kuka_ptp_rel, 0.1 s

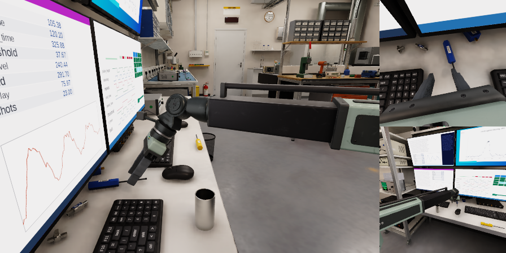R joints 73 256 24 -62 -44, 393 -833 51, 48 -35 -81, -58 -81 1, 49. Torso joints 508. Camera 701 -309 387, -70 -65 -29, -68 74 -1

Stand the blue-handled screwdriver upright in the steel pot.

PTP_REL {A1 0.88, A2 4.7, A3 0.84, A4 -0.43, A5 -1.54}
